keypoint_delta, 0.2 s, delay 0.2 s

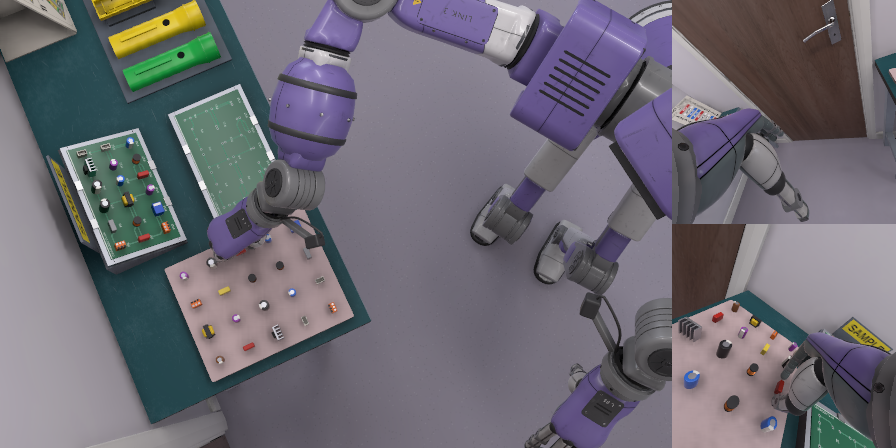R -137 1236 216, -4 100 -1, -91 -4 -42, 15, tips 15 26 124, 15 67 126, 6 44 74, -10 40 66. L 311 1028 -33, 0 100 0, 53 0 85, 96, tips 15 12 123, 21 -106 124, 4 -106 125, -13 -107 122. Base. Camera 2048, 2 98 21, 100 -2 0

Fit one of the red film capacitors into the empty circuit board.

R500501500492499497506500503t500505500i500494500m500500500r500500499 L500500500 B500500500
